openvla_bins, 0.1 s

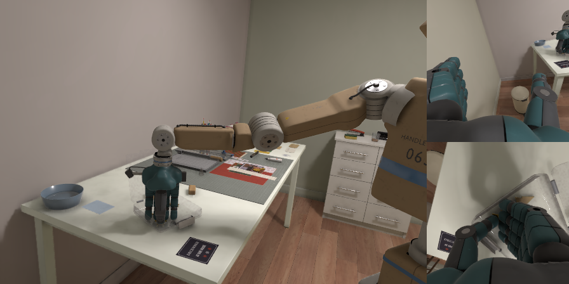R -175 244 941, -7 97 22, -13 -23 96, 0, tips 0 -12 181, 43 12 184, 14 12 184, -14 12 184, -43 12 184. L 196 210 247, -97 -3 25, 25 2 97, 156, tips 0 97 180, 43 -93 183, 14 -93 183, -14 -93 183, -43 -93 183. Camera 510, 7 -97 -24

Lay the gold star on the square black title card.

128 128 128 128 128 128 0 128 131 126 128 126 127 128 126 127 128 126 127 128 126 127 128 128 128 128 128 128 255 128 128 128 128 128 128 128 128 128 128 128 128 128 128 128
